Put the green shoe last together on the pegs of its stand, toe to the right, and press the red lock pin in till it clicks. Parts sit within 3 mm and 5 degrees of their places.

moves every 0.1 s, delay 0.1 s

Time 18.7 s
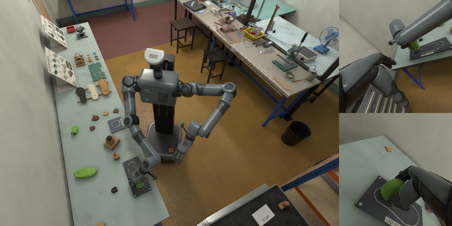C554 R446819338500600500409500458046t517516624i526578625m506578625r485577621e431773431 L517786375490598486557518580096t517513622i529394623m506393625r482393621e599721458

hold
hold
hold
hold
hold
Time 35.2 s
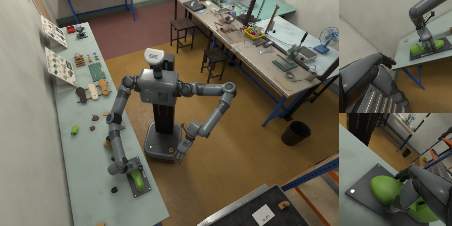C554 R433830363499600498590502544075t517503624i528595625m506594625r484591621e399773436 L517786375490598486557518580096t517513622i529394623m506393625r482393621e599721458

Rt500494500i500505500m500506500r499507500
Rt500487499i501507500m500510500r499512500
Ri501507499m500507500r499511500
Ri501506499
Ri500502500
R500496500i500499500
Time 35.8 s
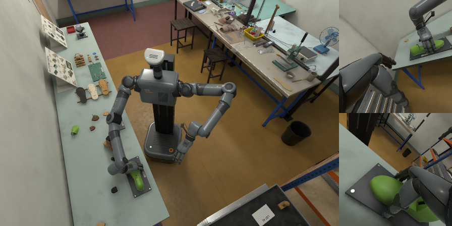C554 R433830363498600498590502544096t517490623i529604624m506604625r482604621e399773436 L517786375490598486557518580096t517513622i529394623m506393625r482393621e599721458

R500488500
R500477500
R500465500
R499456501501501500500
R496452503501504500500
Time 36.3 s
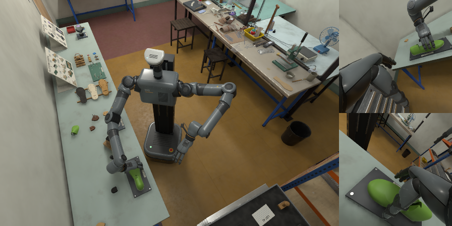C554 R433821363498600497590503544096t517490623i529603624m506604625r482604621e396770436 L517786375490598486557518580096t517513622i529394623m506393625r482393621e599721458

R487457508500510499500
R473470517500519499500
R462484525501527499500e453510540
R457494528501530499500
R456499529500531499500
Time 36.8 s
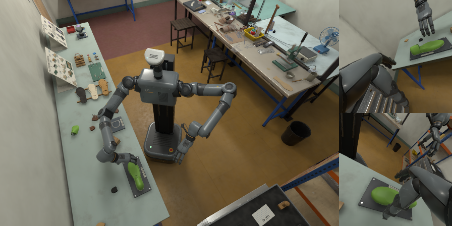C554 R423801370498600498598502518096t517489623i529603624m506604625r482604621e380770446 L517786375490598486557518580096t517513622i529394623m506393625r482393621e600721458

R456501528500532499500
R456500528501532499500
R456500528501531500500
R456500529500531500500
R456501529500531500500
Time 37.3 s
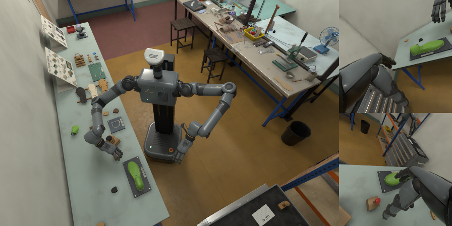C554 R398801386498600500591502458096t517489623i529603624m506604625r482604621e361773478 L517786375490598486557518580096t517513622i529394623m506393625r482393621e599721458

R456501529500531499500
R456500528500532499500
R457500528501532500500
R457501529501531500500
R456501529501531500500e509503541
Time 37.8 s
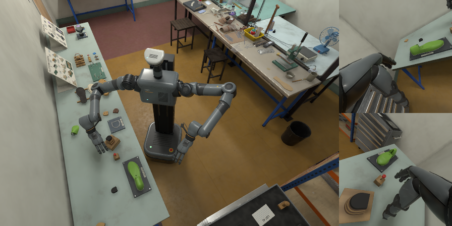C554 R374801401499600500550500414096t517489623i529603624m506604625r482604621e356768509 L517786375490598486557518580096t517513622i529394623m506393625r482393621e599721458

R456501529501531501500e512507536
R456501529501532501500
R456501529500532500500
R456501529500531500500
R456502529501531500500
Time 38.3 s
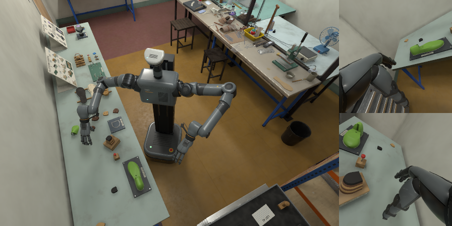C554 R350801417500600500492500400096t517489623i529603624m506604625r482604621e363771529 L517786375490598486557518580096t517513622i529394623m506393625r482393621e599721458

R456502529501532500500
R456503529501532500500
R457504529501532500500
R457506528501532501500
R457509528501532501500
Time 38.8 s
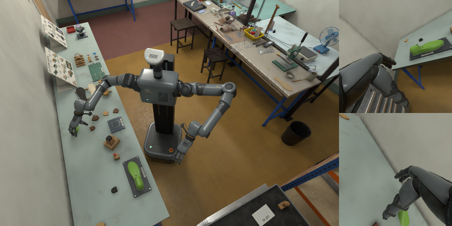C554 R326801433501600499437500422096t517489623i529603624m506604625r482604621e369775536 L517786375490598486557518580096t517513622i529394623m506393625r482393621e599721458

R457511528501531500500e501504497
R459511527501530500500e498502495
R462511525501528500500e497503492
R468510521501524500500
R477508515501517501500
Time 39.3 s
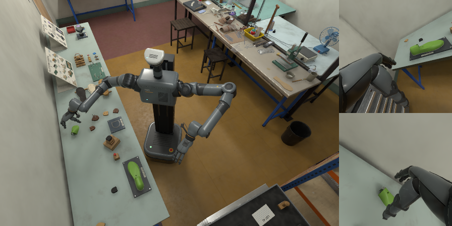C554 R303805448500600499405500470096t517489623i529603624m506604625r482604621e369777535 L517786375490598486557518580096t517513622i529394623m506393625r482393621e599721458

R486506509501510501500
R495503504
R500501501500501500500
hold
hold
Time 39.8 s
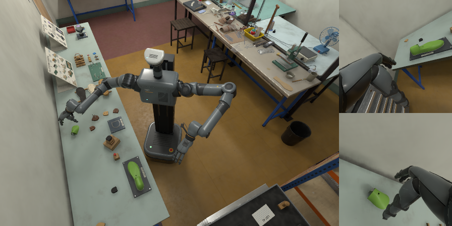C554 R296807453500600500401499487096t517489623i529603624m506604625r482604621e368778532 L517786375490598486557518580096t517513622i529394623m506393625r482393621e599721458

hold
Ri500501500m500501500r501494501
Rt500499500i500502500m500502500r503468497
R500500500t500498500i500502500m500502500r505441473
Rm500502500r504446455
Rt500498500r502472452
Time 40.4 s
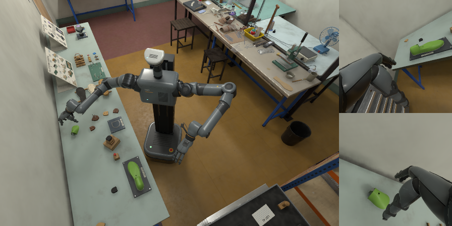C554 R296807453500600500401500487096t517489622i529605624m506605625r485568616e368778532 L517786375490598486557518580096t517513622i529394623m506393625r482393621e599721458

hold
hold
Rr500500496
hold
hold
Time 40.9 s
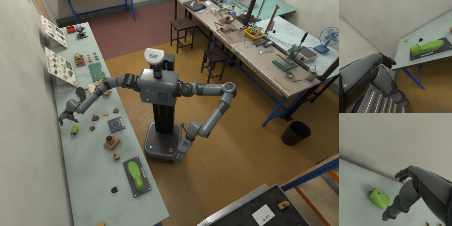C554 R296807453500600500401500487096t517487621i529606623m506607625r487540567e368778532 L517786375490598486557518580096t517513622i529394623m506393625r482393621e599721458

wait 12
R500506496t500512502i499492501m500496500
R501514492t500517502i499486501m500490500
R501522487t500516502i499486501m500489500
R501529484t500507500i499494500m500489500
R501536486t500504500i500495500m500490500e500507490
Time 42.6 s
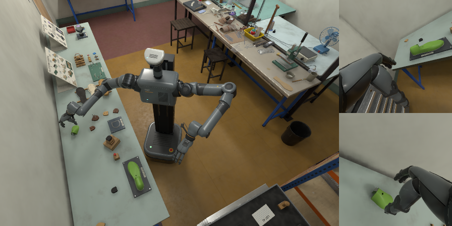C554 R296813449500600500401500487077t517502624i528593625m506598625r487540567e368780530 L517786375490598486557518580096t517513622i529394623m506393625r482393621e599721458

R502539491t500510500i500495500m500497500r500500499
R501534497500500500500t500501500i500499500m500499500r500500501
R501526500t500499500i500499500m500498500r500500501
R501518500
R501511500
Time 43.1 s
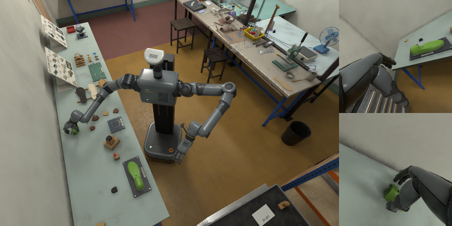C554 R296831445500600500401500487065t517508624i527588625m506590625r487540567e369785526 L517786375490598486557518580096t517513622i529394623m506393625r482393621e599721458

R500505500r500500499
R500501500
R500500500
hold
Rt500503500i500497500m500497500
Rt500505500i500495500m500495500
Ri500495500
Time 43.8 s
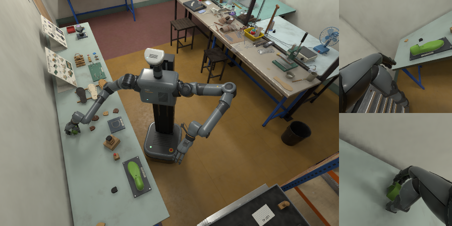C554 R296834445500600500401500488064t517507624i527587625m506588625r487540566e370786526 L517786375490598486557518580096t517513622i529394623m506393625r482393621e599721458

Rt500504500i500495500m500495500
Rt500504500i500495500m500495500
Rt500504500i500495500m500495500
Rt500504500i500495500m500495500
Rt500504500i500495500m500494500
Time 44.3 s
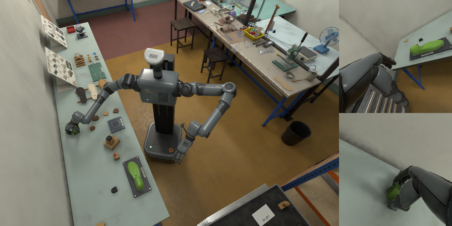C554 R296834445500600500401500488050t517513624i526579625m506580625r487540566e370786526 L517786375490598486557518580096t517513622i529394623m506393625r482393621e599721458

Rt500504500i500495500m500494500
Rt500499500i500498500m500500499
Rt501506500i500498500m500497499
Rt501513498i500495499m500495498r500500497
Rt501519497i499493499m500492498
Rr500500497
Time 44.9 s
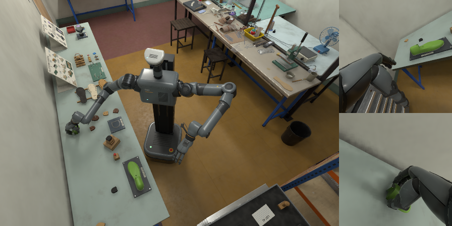C554 R296834445500600500401500488043t517516624i526575625m506576624r487540566e370786526 L517786375490598486557518580096t517513622i529394623m506393625r482393621e599721458

Rt501518497i499490498m500490498r500500497
Rr500500497
Rr500500497
R500499500r500500497
R500491500
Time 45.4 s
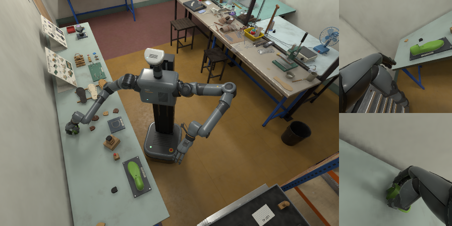C554 R296834445500600500401500488042t516517624i526574625m506575624r487540561e370786526 L517786375490598486557518580096t517513622i529394623m506393625r482393621e599721458

R500480500m500491498r500501498
R500467500
R500457500e491486503
R502451499r500501499e489484501
R506450496e490486498
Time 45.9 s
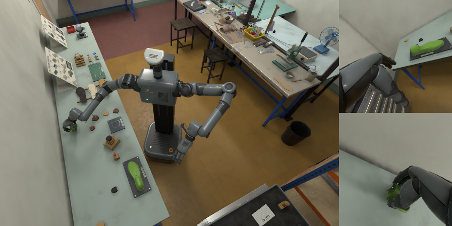C554 R297821445500600500401500487041t516517624i526574625m506575625r487541558e368782527 L517786375490598486557518580096t517513622i529394623m506393625r482393621e599721458

R517457488e492490494
R530468479500498500500e493494491
R539483473500497500500e495499489
R544494470500497499500e496502486
R545498470500497499500e496502484
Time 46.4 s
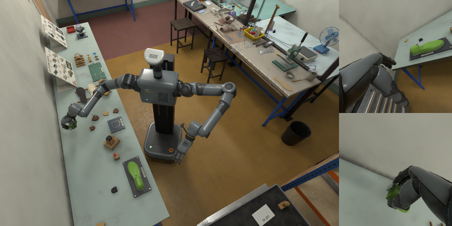C554 R309802437499600500401499485041t516517624i526574625m506575625r487542557e364778524 L517786375490598486557518580096t517513622i529394623m506393625r482393621e599721458

R544500470500497500500e496502482
R544500470500497500500e496503479
R545499470500497499500e496503475
R545499470500497499500e497503473
R545500470500497499500e498504470
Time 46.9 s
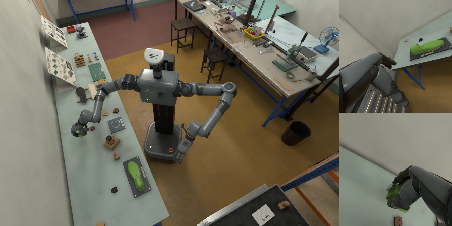C554 R334801420500600500402500480041t516517624i526574625m506575625r487542557e362779513 L517786375490598486557518580096t517513622i529394623m506393625r482393621e599721458

R545500470500497499500e500505467
R545499470500497500500e502506465
R545499470500497500500e504506463
R545500471500497499500
R545499471500497499500
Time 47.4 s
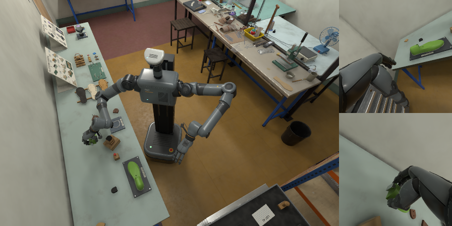C554 R358801404499600500403499475041t516517624i526574625m506575625r487542557e362782495 L517786375490598486557518580096t517513622i529394623m506393625r482393621e599721458

R545499470499496499500e512504461
R545500470499496500500e505490461
R545500471500497500500e501479461
R544500472500497499500e504477460
R544499471500497499500e509480460
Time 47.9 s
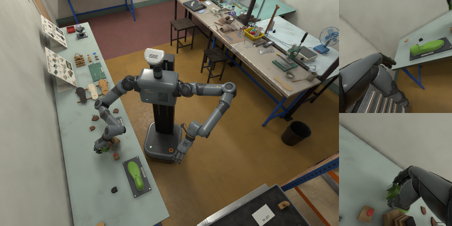C554 R383801387499600500405499469041t516517624i526574625m506575625r487542557e366779472 L517786375490598486557518580096t517513622i529394623m506393625r482393621e599721458

R544499471500497499500e516484460
R545499471499497499500e521488462
R545500471499497499500e526492464
R545500471500497500500e532496466
R545499471500497500500e535496468
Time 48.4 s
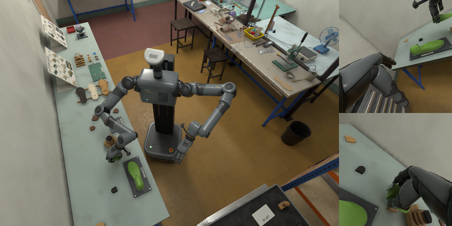C554 R408801371500600500407500464041t516517624i526574625m506575625r487542557e376771450 L517786375490598486557517580096t517513622i529394623m506393625r482393621e599721458

R545499471499497500500e537495471
R545500471499497500500e539494473
R543503472499497499500e539493477
R535513477499497499500
R526521483499498500500
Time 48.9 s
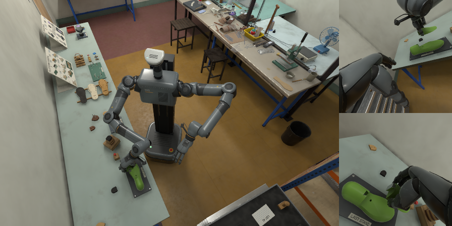C554 R433802355500600501409500459041t516517624i526574625m506575625r487542557e398768434 L517786375490598486557517580096t517513622i529394623m506393625r482393621e599721458

R513523491
R503519497
R499512501
R499504501
hold
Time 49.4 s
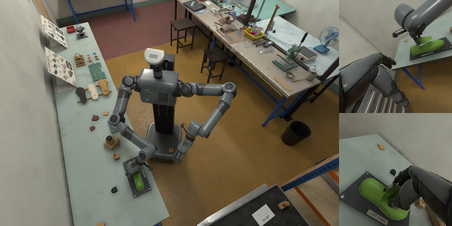C554 R440812350500600500409500458041t516517624i526574625m506575625r487542557e406770432 L517786375490598486557518580096t517513622i529394623m506393625r482393621e599721458

hold
R500501499502501500500
R500503498503502501500
R501503498503502501500
R502501499502502501500
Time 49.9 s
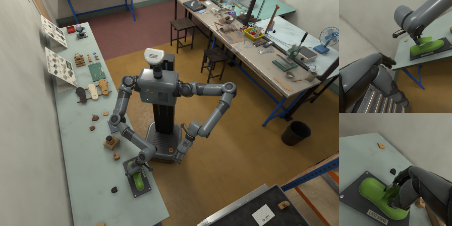C554 R440813349499600502409500459041t516517624i526574625m506575625r487542557e408769431 L517786375490598486557518580096t517513622i529394623m506393625r482393621e599721458

R501501499
R500502500
R499503500
R500504500
R500504500
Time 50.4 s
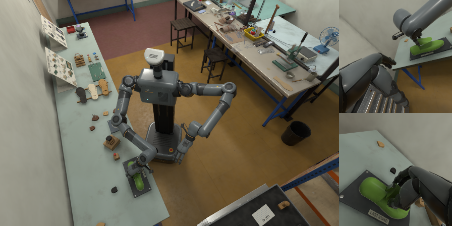C554 R440814349499600504408500461041t516517624i526574625m506575625r487542557e410769431 L517786375490598486557518580096t517513622i529394623m506393625r482393621e599721458

R500504500
R500503500t503519497r500501499
hold
hold
hold
